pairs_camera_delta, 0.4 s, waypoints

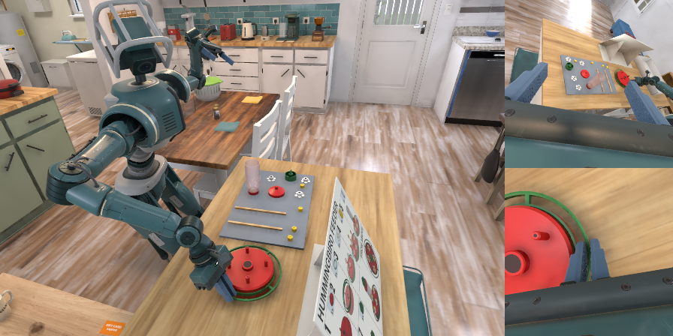R -59 331 785, 44 85 28, -45 48 -75, 8. L -129 -463 1285, 67 64 -36, -57 13 -81, 110. Base. Camera 718, -4 -85 -53

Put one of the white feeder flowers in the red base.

R: position x=+9 y=-41 z=-4 rotation rx=+0.0 ry=-0.8 rz=-0.5 grip=+1 | base forward=+0 left=+0 turn_left=+0.0
